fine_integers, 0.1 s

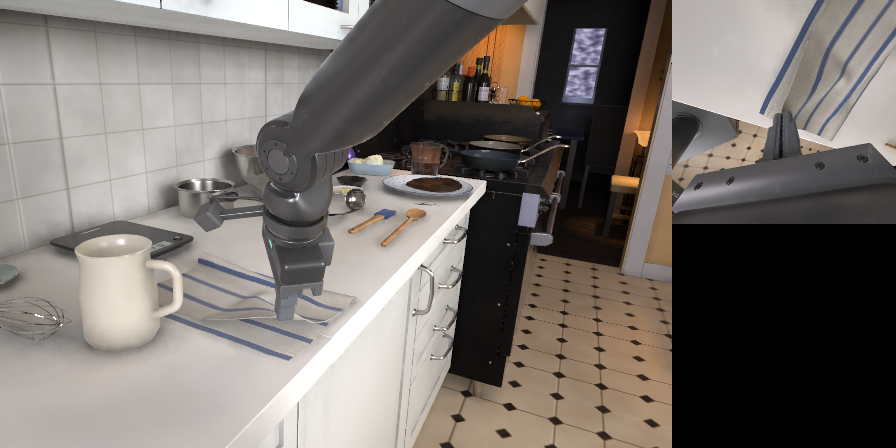R 502 159 976, 34 0 -94, 94 -1 34, 1. Camera -28 284 1257, 90 -32 -30, -32 -95 4
50213,15851,97606,20385,20231,3561,146

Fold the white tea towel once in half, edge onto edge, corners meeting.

50175,15831,97771,20381,20241,3557,35
